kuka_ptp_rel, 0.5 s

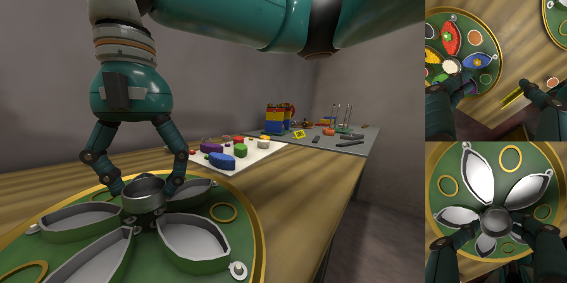R joints 112 37 -73 113 -89 90 17, 383 19 65, 0 0 -100, -13 -99 0, 51, tips 0 -35 145, 12 32 147, -12 34 146. L joints 110 122 -72 139 -68 87 -73, 306 362 152, 0 1 -100, -43 -90 -1, 80, tips 0 49 146, 12 -48 147, -12 -48 147. Torso joints 390. Base. Camera 186 -24 167, 94 -26 -23, -26 -96 0

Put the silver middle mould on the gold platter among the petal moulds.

R: PTP_REL {A1 -0.43, A2 -0.82, A3 -0.53, A4 -0.59, A5 -0.92, A6 -0.46, A7 0.61}
R: GRIP(36.0)
L: PTP_REL {A1 -0.02, A2 0.07, A3 -0.05, A4 -0.02, A5 -0.02, A6 -0.04, A7 -0.11}
L: GRIP(80.0)
